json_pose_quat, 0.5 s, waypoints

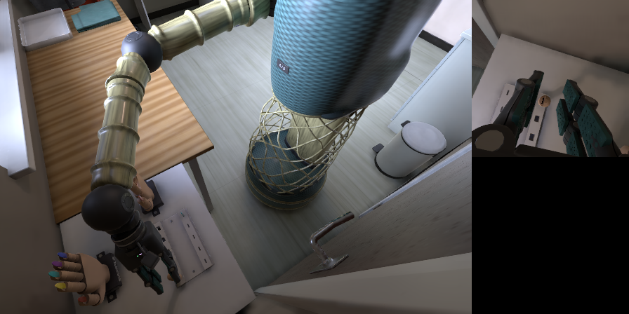R 812 348 160, 0 54 -84, 100 -1 0, 31. Base. Camera 672 472 759, -26 -45 -86, -85 53 -2
{"arm": {"position": [0.812, 0.348, 0.160], "rotation": [0.197, -0.682, -0.676, -0.197], "gripper": 0.031}, "base": [0.000, 0.000, 0.000]}

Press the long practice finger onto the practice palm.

{"arm": {"position": [0.813, 0.354, 0.146], "rotation": [0.197, -0.683, -0.674, -0.204]}}
